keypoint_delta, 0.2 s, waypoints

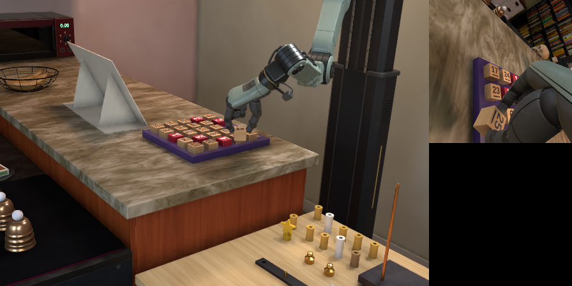R 97 491 1534, -1 94 34, -100 0 -3, 17, tips 19 32 149, 20 83 150, 8 54 78, -13 51 69. Base. Camera 585, 1 33 94, 100 -4 0

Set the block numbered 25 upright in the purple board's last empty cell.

R507497523464500503497500493t501507499i501494498m500500500r500500500 B500500500
